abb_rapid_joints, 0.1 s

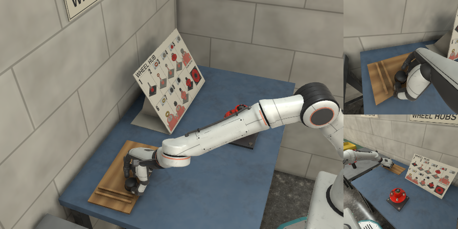R joints -29 34 83 -58 43 98, 782 309 25, 26 32 -91, 77 -64 0, 34, tips 22 28 161, 22 105 163, 9 62 105, -14 57 94, -31 56 85. Torso joints 364. Base. Camera 263 965 1015, 36 -68 -64, -90 -44 -3
MoveAbsJ [-28.9,34.1,82.6,-57.9,43.2,97.6], vmax, fine, tool0;
g_MoveTo 33.6;
Set_thumb [22.0,28.3,161.5];
Set_index [21.9,104.7,162.6];
Set_middle [9.0,61.6,105.2];
Set_ring [-13.9,56.9,93.7];
Set_little [-30.6,55.6,84.7];
Set_torso [364.3];
Set_base [0.0,0.0,0.0];

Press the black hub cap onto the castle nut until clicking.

MoveAbsJ [-28.9,34.4,83.3,-58.7,42.4,99.2], vmax, fine, tool0;
g_MoveTo 33.4;
Set_thumb [21.5,28.3,161.1];
Set_index [21.8,104.7,162.6];
Set_middle [9.0,61.5,104.9];
Set_ring [-14.0,56.8,93.4];
Set_little [-30.4,55.5,84.7];
Set_base [0.0,-0.1,0.0];
